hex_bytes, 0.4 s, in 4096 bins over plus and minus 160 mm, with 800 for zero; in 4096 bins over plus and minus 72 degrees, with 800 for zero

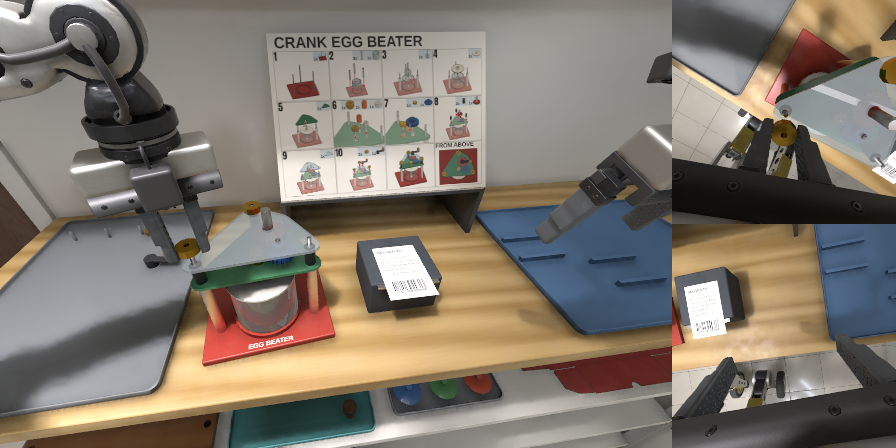R 293 194 255, -7 94 34, 98 0 20, 110. L -177 223 253, 0 100 0, 86 0 50, 25. Base. Camera 420, 0 60 80, 100 0 0

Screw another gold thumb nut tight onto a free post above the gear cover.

80080080080080080000086D7F988E800800800FED800800800
